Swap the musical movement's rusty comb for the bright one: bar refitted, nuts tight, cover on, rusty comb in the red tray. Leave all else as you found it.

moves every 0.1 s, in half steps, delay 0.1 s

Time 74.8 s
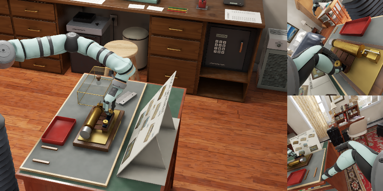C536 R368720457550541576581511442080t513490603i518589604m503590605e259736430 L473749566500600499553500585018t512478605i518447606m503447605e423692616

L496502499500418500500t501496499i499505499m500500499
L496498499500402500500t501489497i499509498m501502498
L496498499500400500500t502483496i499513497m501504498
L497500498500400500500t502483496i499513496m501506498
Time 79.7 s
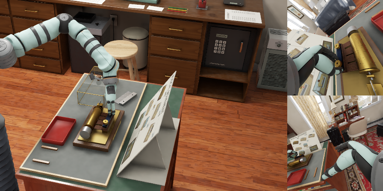C536 R368720457550541576581511442080t513490603i518589604m503590605e259736430 L473748566500600500485500599027t513481604i518441605m504441605e415674625

L495504497502598501500e543596450
L493508503502582501500e536588450
L495508504502542501500
hold
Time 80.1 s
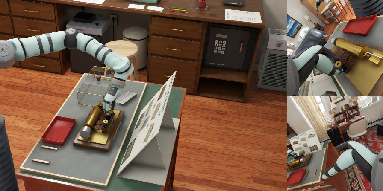C536 R368720457550541576581511442080t513490603i518589604m503590605e259736430 L473748565501600499551501586027t513481604i518441605m504441605e423689617

hold
hold
hold
Lt500499500i500501500m500503500
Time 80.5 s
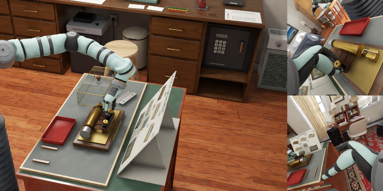C536 R368720457550541576581511442080t513490603i518589604m503590605e259736430 L473748566500600500555500583027t513481604i518441605m504441605e424690615

L497500498500498500500t500496500i500504500m500505500
Lm500505500e502522497
L494500498500498500500t500496500i500504500m500506500
L494500498500496500500t500496500i500504500m500506500
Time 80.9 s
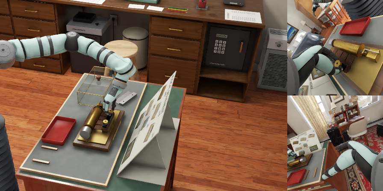C536 R368720457550541576581511442080t513490603i518589604m503590605e259736430 L473748566500600500554500584021t513478604i518444605m504445606e424691616

L496500499500490500500t500501500i500504500m500503500e498518503
L496500499500456500500t500498500i500501500m500502499e479508534
L496500499500418500500t500492498i500504499m500503498
L496500499500402500500t501485496i500508497m500505497
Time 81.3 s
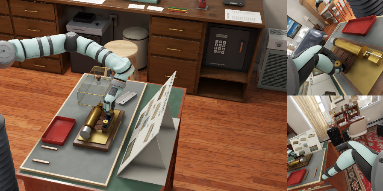C536 R368720457550541576581511442080t513490603i518589604m503590605e259736430 L473749566500600500540500592019t513478605i518446606m504447606e421692620

L497500498500400500500t502484495i499510496m500506497
L495500497500402500500t502485495i499511496m500508497
L494500494500404500500i499510497
L493500493500410500500t502486496
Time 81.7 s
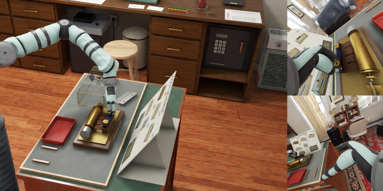C536 R368720457550541576581511442080t513490603i518589604m503590605e259736430 L473749566500600500467500595015t513475604i518447605m503447605e413681630

L493500496500418500500
L495500497500420500500
L495500497500412500500
L495500497500404500500
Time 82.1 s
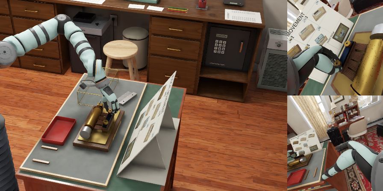C536 R368720457550541576581511442080t513490603i518589604m503590605e259736430 L473749565499600500417499555015t513475604i518447605m503448605e411677631

L497500498501400498500
L497500498501398498500
L498500496501398498500e538532454
L498500496500398500500
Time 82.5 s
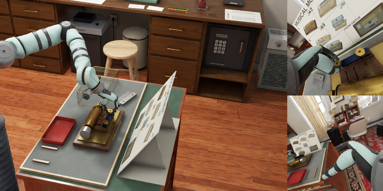C536 R368720457550541576581511442080t513490603i518589604m503590605e259736430 L473749566500600499401500484015t514475604i518447605m503449605e418684625

L497500498502398501500t499485495m501506498
L495500497502408501500e530498438
L495500497502438501500e517476456
L492502490503468502500e511446459
